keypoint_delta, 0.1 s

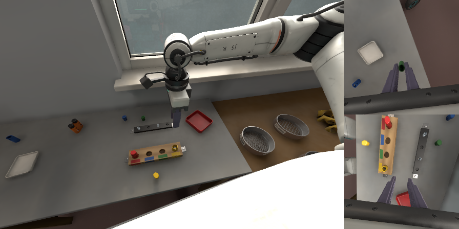R 12 365 282, 0 100 -1, -18 1 98, 36. L -654 372 22, -1 100 0, -6 0 -100, 18. Base. Camera 493, 0 76 65, 100 0 0

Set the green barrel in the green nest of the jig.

R500501545500500502500500502 L552501515503500505500500495 B500500500
